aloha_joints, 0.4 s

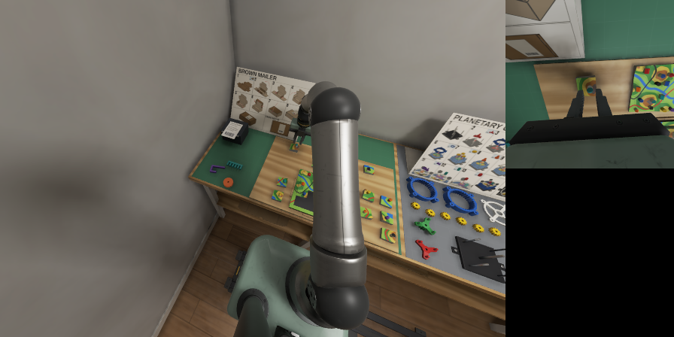R joints -25 51 -14 79 13 52 6, 633 177 73, 0 0 -100, 3 -100 0, 22. Torso joints 526. Base. Camera -2 176 724, 51 20 -84, 37 -93 0
[-0.437, 0.882, -0.238, 1.380, 0.234, 0.905, 0.109, 0.20, 0.526, 0.000, 0.000, 0.000]

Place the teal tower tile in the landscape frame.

[-0.436, 0.892, -0.235, 1.387, 0.235, 0.888, 0.107, 0.20, 0.526, 0.000, 0.000, 0.000]
